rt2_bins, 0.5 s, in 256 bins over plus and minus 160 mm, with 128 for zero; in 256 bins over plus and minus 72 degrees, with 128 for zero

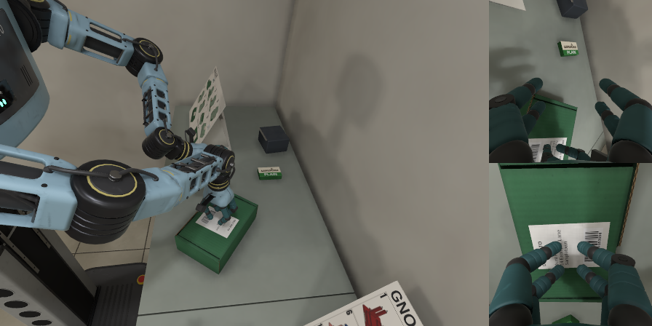R 500 -11 899, 2 -1 -100, -78 63 -2, 19, tips 19 -19 131, 19 17 130, -19 17 131, -19 -17 130. L 514 125 988, 75 27 -61, 66 -27 70, 73, tips 18 45 131, 19 -44 132, -19 -44 131, -19 44 132. Base. Camera 453 -478 1524, 17 73 -66, 98 -16 8

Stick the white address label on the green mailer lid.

0 126 129 128 128 128 128 205 128 128 128 128 128 128 128 128 128 128 128 128 128 128 128 128 128 128 75 128 128 128 128 128 128 128 128 128 128 128 128 128 128 128
